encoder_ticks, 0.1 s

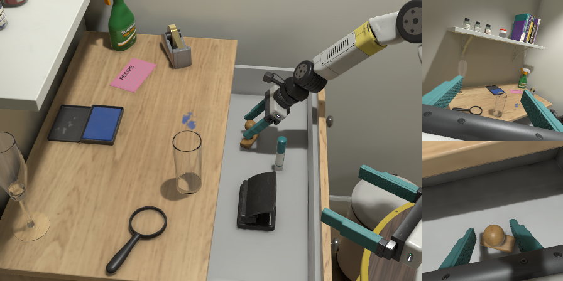R joints 41 46 24 100 32 8 98, 727 -309 70, 59 22 -78, 35 -94 0, 64. L joints 22 -51 -22 137 64 50 86, 340 263 584, 97 -24 -7, -24 -97 -5, 110. Camera 290 882 1312, 30 -63 -72, -91 -42 -1
2510,2568,2322,3187,2412,2135,3159,64,2300,1466,1802,3610,2776,2620,3021,110

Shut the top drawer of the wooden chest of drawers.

2492,2497,2295,3208,2425,2179,3182,64,2300,1466,1802,3610,2776,2620,3022,110
